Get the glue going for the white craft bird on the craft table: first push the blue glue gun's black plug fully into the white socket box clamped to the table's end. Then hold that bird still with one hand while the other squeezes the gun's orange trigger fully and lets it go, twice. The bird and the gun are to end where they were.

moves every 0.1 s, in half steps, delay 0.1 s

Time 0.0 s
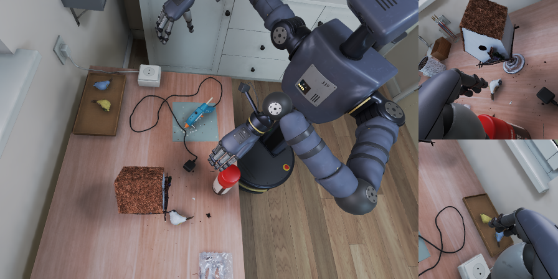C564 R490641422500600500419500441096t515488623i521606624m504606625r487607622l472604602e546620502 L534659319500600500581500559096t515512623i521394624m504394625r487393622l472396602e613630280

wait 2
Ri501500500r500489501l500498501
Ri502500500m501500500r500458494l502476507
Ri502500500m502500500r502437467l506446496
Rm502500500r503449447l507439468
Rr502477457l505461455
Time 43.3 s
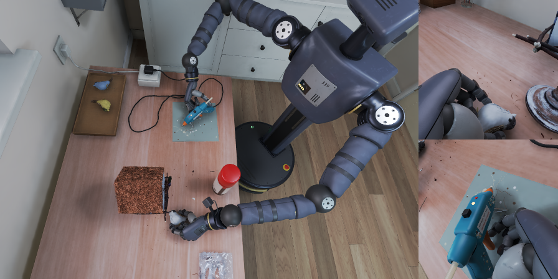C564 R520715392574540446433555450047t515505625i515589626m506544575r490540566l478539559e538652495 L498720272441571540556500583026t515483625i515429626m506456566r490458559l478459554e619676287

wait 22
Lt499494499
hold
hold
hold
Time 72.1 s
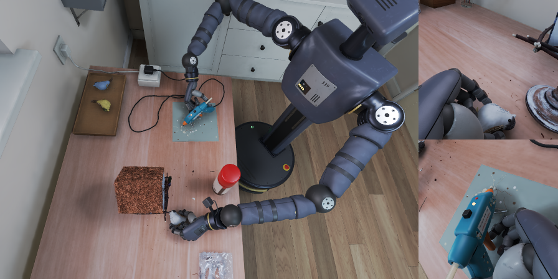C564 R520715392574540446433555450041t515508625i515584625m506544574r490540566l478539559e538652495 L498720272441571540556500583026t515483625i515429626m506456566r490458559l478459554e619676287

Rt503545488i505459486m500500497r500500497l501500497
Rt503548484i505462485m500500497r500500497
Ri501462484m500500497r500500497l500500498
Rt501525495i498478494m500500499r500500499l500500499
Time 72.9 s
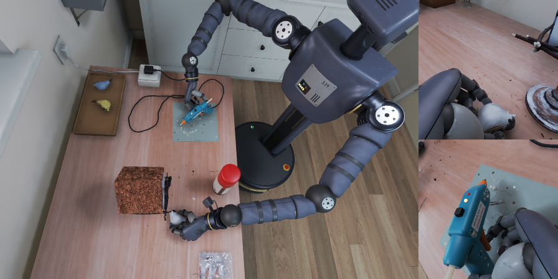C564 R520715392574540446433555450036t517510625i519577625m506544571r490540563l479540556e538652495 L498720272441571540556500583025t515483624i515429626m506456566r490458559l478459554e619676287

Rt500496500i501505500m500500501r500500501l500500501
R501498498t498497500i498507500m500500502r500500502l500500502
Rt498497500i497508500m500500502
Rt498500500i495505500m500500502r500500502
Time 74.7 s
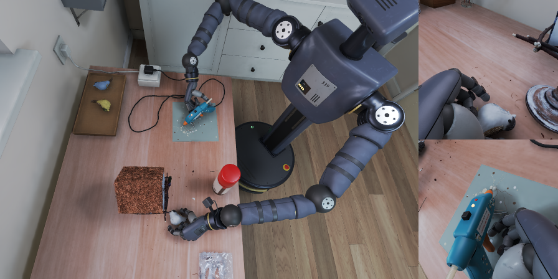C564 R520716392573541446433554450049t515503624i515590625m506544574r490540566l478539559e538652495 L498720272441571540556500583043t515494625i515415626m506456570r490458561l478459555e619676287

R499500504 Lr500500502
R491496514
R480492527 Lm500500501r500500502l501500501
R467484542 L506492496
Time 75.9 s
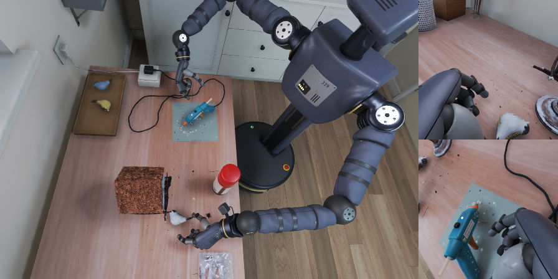C564 R509700407573541446433554450049t515503624i515590625m506544574r490540566l478539559e542642501 L509707265441571539556500583046t515495625i515411626m506457574r490460566l478460559e631671277

L517478493
L509490497
L503496499
hold
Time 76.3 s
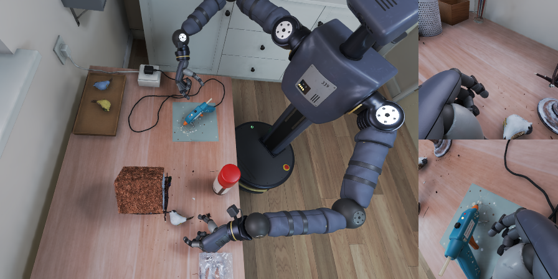C564 R509700407573541446433554450049t515503624i515590625m506544574r490540566l478539559e542641501 L513702263441571539556500583046t515495625i515411626m506457574r490460566l479461559e636669274

hold
hold
hold
hold
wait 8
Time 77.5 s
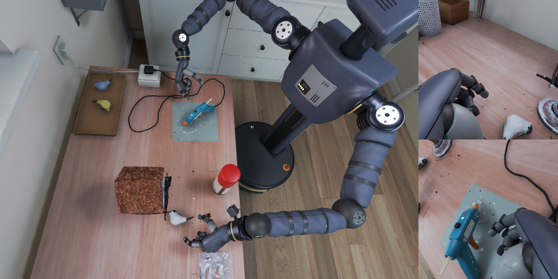C564 R509700407573541446433554450049t515503624i515590625m506544574r490540566l478539559e542642501 L513701263441571540556500583046t515495625i515411626m506457574r490460566l479461559e636669274

hold
hold
hold
hold
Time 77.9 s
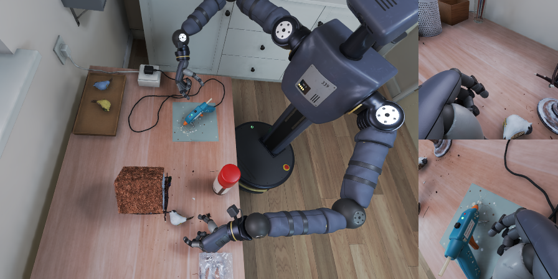C564 R509700407573541446433554450049t515503624i515590625m506544574r490540566l478539559e542642501 L513701263441571540556500583046t515495625i515411626m506457574r490460566l479461559e636669274

done
